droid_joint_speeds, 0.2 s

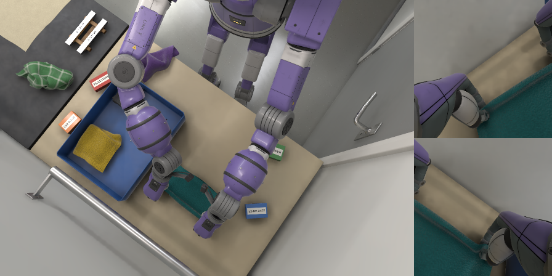R joints 93 12 -101 60 48 -60 81, 623 -53 27, -8 2 -100, 96 -26 -8, 0, tips 10 41 122, 17 54 125, 3 59 127, -12 57 120. L joints 71 6 -26 41 26 -57 -4, 672 129 26, -8 2 -100, -96 26 8, 1, tips 15 -40 123, 17 -56 125, 4 -56 124, -12 -49 119. Torso joints 482. Base. Camera 574 100 1302, -14 -5 -99, -36 93 0

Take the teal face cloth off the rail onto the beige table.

[-0.01, -0.03, 0.00, -0.10, -0.08, 0.09, 0.01, 1.00, -0.011, -0.068, 0.043, 0.002, 0.035, 0.021, -0.004, 0.022, 0.011, 0.001, 0.003, 0.005, 0.11, -0.06, 0.02, -0.25, 0.03, 0.18, -0.09, 1.00, -0.009, 0.068, 0.039, 0.002, -0.039, 0.019, -0.002, -0.024, 0.013, 0.000, -0.023, 0.003, 0.000, 0.000, 0.000, 0.00]
